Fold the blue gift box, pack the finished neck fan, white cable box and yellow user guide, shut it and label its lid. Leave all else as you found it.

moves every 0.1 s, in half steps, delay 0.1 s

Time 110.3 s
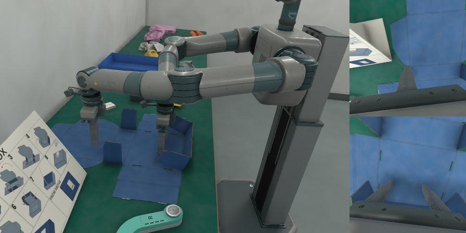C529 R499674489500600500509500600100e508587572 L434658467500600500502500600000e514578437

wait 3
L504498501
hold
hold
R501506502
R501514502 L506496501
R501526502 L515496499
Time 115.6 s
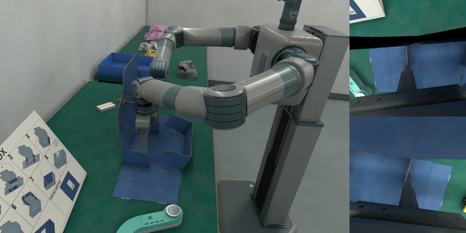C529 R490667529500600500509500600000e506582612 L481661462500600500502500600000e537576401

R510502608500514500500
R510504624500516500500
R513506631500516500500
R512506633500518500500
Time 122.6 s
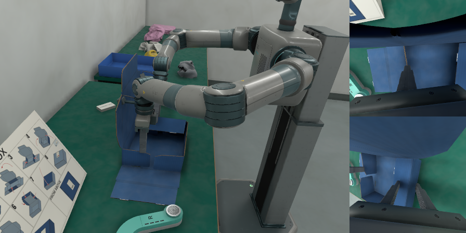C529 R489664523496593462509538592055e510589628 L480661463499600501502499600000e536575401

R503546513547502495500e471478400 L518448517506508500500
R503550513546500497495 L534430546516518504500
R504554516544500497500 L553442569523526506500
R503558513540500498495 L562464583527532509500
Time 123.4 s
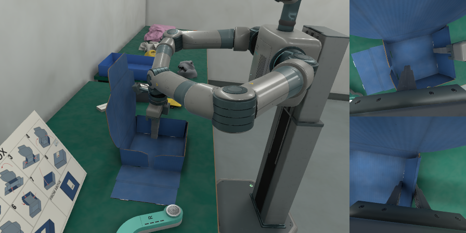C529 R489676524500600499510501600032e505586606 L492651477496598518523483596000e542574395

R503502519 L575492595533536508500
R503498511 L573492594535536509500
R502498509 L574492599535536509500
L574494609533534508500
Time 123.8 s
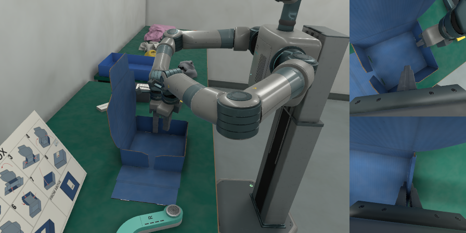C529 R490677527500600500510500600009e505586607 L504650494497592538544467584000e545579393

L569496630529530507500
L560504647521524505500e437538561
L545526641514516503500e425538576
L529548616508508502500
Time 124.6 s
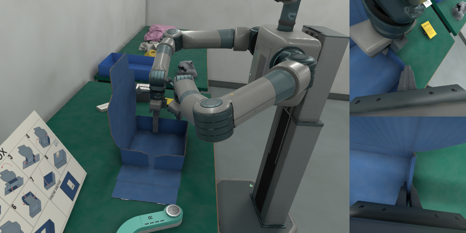C529 R489677527500600500510500600009e505586608 L516657525501585553560457568000e533590407

R502508500 L503538503
R502506500500500500515
R502504500
R500500500
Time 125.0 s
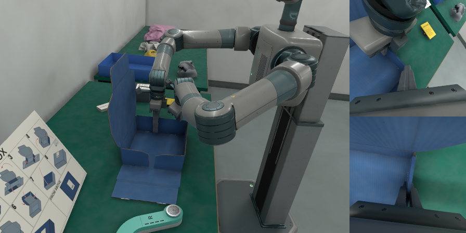C529 R490678527500600499510500600024e506587607 L516658525501583555560455567000e533591406

R500492502
hold
R500494502
R500496502
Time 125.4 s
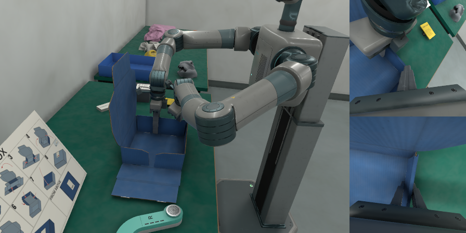C529 R490677527500600500510500600023e506586607 L516658525501583556560455566000e534591406

hold
hold
hold
R500498502500500500485 L503534497
R499498504 L501534494
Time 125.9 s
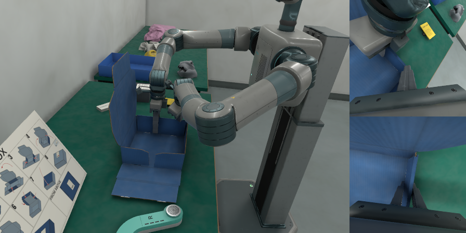C529 R490677527500600500510500600020e506586608 L516658525501583556560455566000e534591405

R500500506 L502538499
R500502506 L503540497
R500506506 L503542497
R500508506
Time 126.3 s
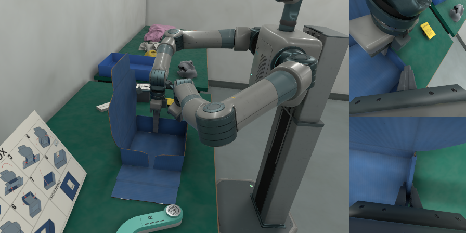C529 R490677527500600499510501600010e506586608 L516658525501583556560454566000e534591405

R500510506
hold
hold
hold
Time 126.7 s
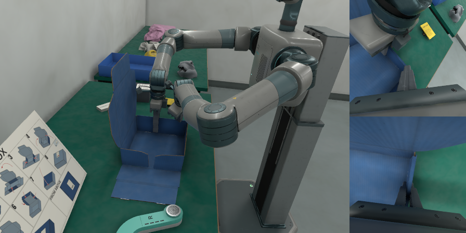C529 R490677527500600499510501600010e506587608 L516658524501583556560454566000e534591405

L503540497
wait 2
R500510508502500500496 L502542499
R501512513
hold
R501512513504500501504
hold
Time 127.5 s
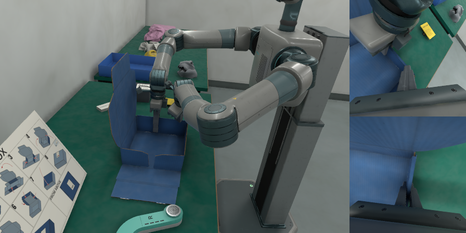C529 R490677527500600498510502600009e506587609 L516658524501582557560454566000e535592405

hold
hold
R500512515504500499510
R502512517504500499504
R500502508502500500500
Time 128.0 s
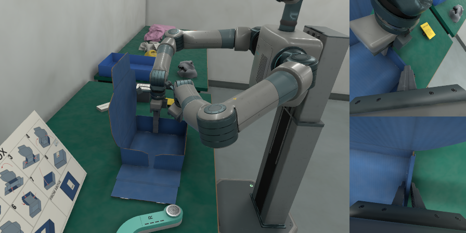C529 R490678528500600499510501600016e506587609 L516658525501582557560454566000e534592405

hold
hold
hold
hold
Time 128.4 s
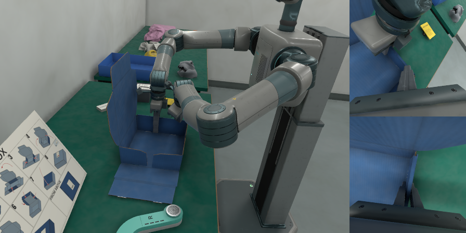C529 R490678529500600499510501600014e506587609 L516658524501582557560454566000e534592405

R501498504500502500494 L503528497
R502496500500506500500 L503518497
L504514499
R502494500
hold
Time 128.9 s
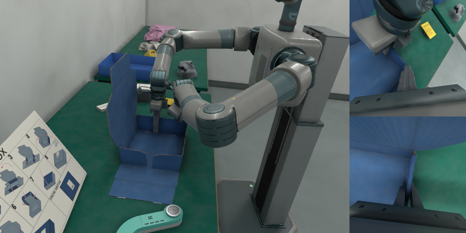C529 R490678529500600499512501599014e506587609 L516658524501583555559455567000e534591405

L504516501
L504522501
L504530501
L504536501
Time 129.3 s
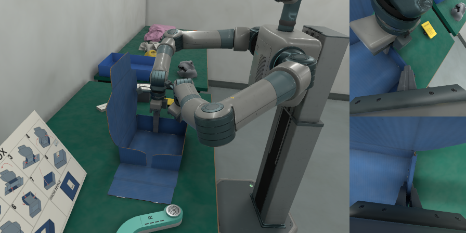C529 R490678529500600500513501599009e506587609 L516658524501584555560456567000e534591405

L504542499
R502498500 L504544499
R502500500
hold
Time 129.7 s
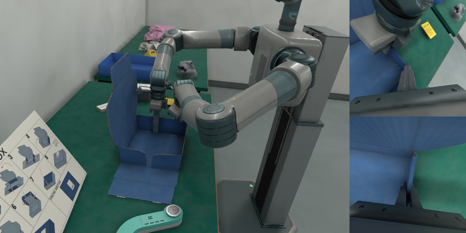C529 R490678529500600499513501599009e506587609 L516659524501583556560455566000e535592405

hold
hold
hold
R502498500502498500515 L504514499
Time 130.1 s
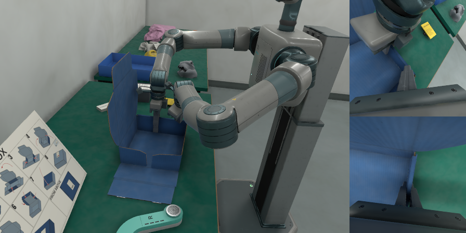C529 R490678529500600499513501599009e506587609 L516659524501583556560455566000e535592405

R502492500 L502488492490502500500
R502472500502500500500 L494458474486500499500e492452498
R501448502 L483430451482494498500
R504414501 L467430418478484497500
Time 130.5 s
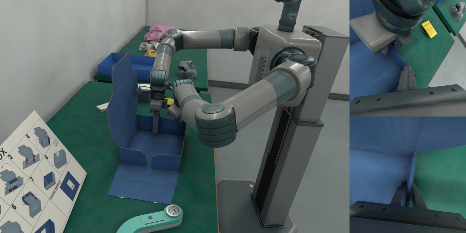C529 R490676529500600500512500599024e506585609 L516657522502585553559457568000e534587404

R503392503 L455456392473476493500
R501390502 L445482375469470492500
R501406502 L438496367467466492500e525454473
R501438502 L439500365465464491500
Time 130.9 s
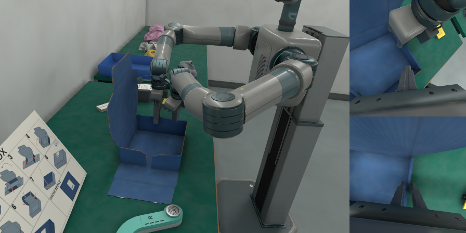C529 R490661529499600500513500599024e505575611 L509650506499591541549465580000e539579398

R503468503500500498476 L439502363465464491500
R502494500 L441500364465462491500
R502510500 L442500362465464491500
R502524499 L441502357465462491500
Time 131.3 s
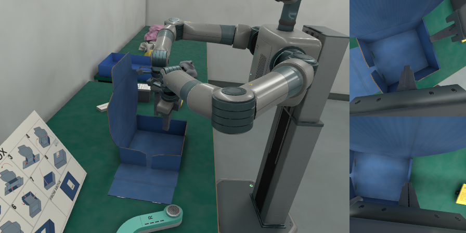C529 R490655529500600500513500599000e505573611 L499650485497597524531478593000e542574395

R502532500 L438504351465464491500e508478494
R501528502 L438510342469466492500e513488489
L440518337473468493500e516494487
L443528331483474496500e529506476
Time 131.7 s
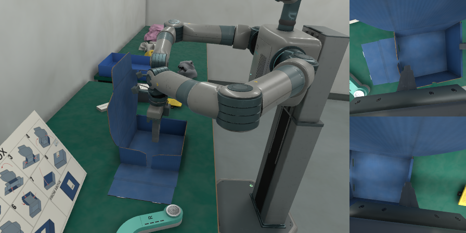C529 R490659528500600500513500599000e505575610 L489651462499600507511493599000e545571393

L448538328488478499500e536516470
L450544329494482500500e539522468
L455550334496482501500e533524475
L459564350498486501500e518530486
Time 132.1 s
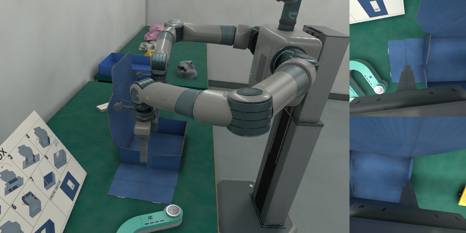C529 R490659528500600500513500599000e505575610 L481657435500600501499499600000e551574388

L465582374498488501500e507536496
L476598414
L487604453
L496592483
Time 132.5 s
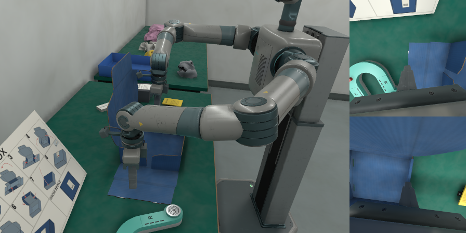C529 R490659528500600500513500599000e505575610 L476669416501600501493499600000e552579388

L499570498
L500540500
hold
hold
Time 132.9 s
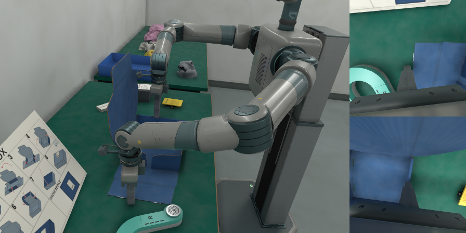C529 R490659528500600500513500599000e505575610 L475680415500600500493500600000e551583389

L501502502
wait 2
R501516502 L501502511
R501518502 L500502518
L502502525
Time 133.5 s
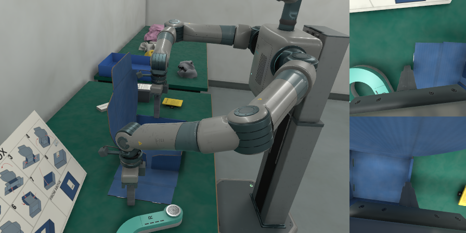C529 R490659528500600500513500599000e505575610 L475680415500600500493500600000e551583389

L503502530
L502502525
hold
L502500517
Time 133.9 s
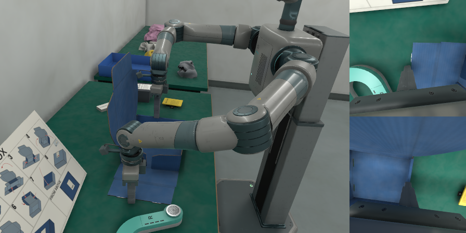C529 R490659528500600500513500599000e505575610 L475680417500600499493501600000e550583389

L502494517
L501480519506500500500
L503460521509500498500
L502438532519500497500e506478493
